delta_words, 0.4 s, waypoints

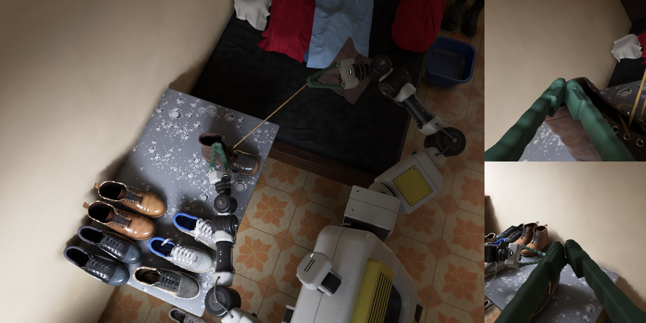R 207 1102 757, -98 2 -20, -19 -28 94, 0. L -156 1348 621, -17 -5 99, 69 71 15, 0. Camera 1540, -3 93 38, 100 4 0

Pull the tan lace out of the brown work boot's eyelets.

R right 35 up 50 away 15 tipnear 7 cw 2 open 2 L left 4 down 7 near 1 tipnear 1 open 1
